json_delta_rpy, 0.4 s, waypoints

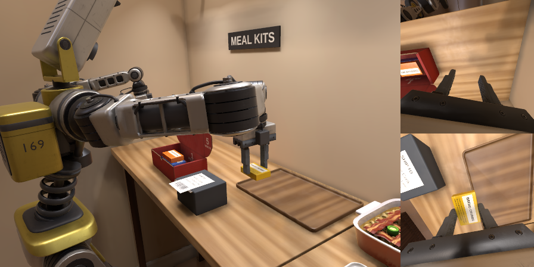R 415 -339 984, 1 -1 -100, 97 -24 1, 49. L 458 319 1021, 13 -5 -99, 53 85 2, 54. Base. Camera -172 -828 1311, 60 75 -28, 76 -64 -7

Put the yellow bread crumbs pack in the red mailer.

{"right": {"position": {"x": -19.9, "y": 97.3, "z": -0.1}, "rotation": {"roll": 0.5, "pitch": 0.5, "yaw": 0.5}, "grip": 0.42}, "left": {"position": {"x": 8.9, "y": -3.2, "z": 12.4}, "rotation": {"roll": 1.2, "pitch": 0.9, "yaw": -13.6}, "grip": 0.43}, "base": {"forward": -0.1, "left": 0.0, "turn_left": 0.0}}
